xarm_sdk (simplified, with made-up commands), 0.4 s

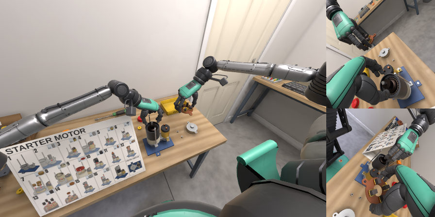R 423 -309 232, 0 -1 -100, 0 100 -1, 67, tips 15 6 124, 24 88 125, 6 87 125, -10 43 56, -22 42 51. L 422 -123 210, 1 1 -100, -1 100 1, 41, tips 15 -18 124, 23 -74 125, 6 -75 125, -10 -40 66, -22 -39 59. Base. Camera 84 -34 599, 69 -30 -67, -39 -92 0
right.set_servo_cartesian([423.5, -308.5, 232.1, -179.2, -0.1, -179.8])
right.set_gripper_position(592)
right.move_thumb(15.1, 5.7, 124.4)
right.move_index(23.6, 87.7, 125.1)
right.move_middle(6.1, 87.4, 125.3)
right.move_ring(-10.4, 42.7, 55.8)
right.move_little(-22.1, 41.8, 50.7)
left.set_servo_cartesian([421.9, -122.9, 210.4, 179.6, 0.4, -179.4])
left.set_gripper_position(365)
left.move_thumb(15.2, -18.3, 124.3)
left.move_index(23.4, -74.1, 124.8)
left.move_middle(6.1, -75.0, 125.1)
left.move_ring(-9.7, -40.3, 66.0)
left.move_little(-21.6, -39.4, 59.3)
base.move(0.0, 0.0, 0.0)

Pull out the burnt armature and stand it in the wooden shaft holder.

right.set_servo_cartesian([423.7, -308.1, 232.4, -179.2, -0.1, -179.8])
right.set_gripper_position(463)
right.move_thumb(14.9, 15.6, 124.4)
right.move_index(22.9, 82.6, 125.3)
right.move_middle(6.2, 83.4, 125.0)
right.move_ring(-10.6, 43.0, 55.8)
right.move_little(-21.6, 41.8, 50.5)
left.set_servo_cartesian([422.5, -122.1, 182.8, 179.7, 0.4, -179.5])
left.set_gripper_position(367)
left.move_thumb(15.4, -18.4, 124.3)
left.move_ring(-9.7, -40.4, 66.2)
left.move_little(-21.4, -39.4, 59.3)
base.move(-0.1, -0.1, 0.0)
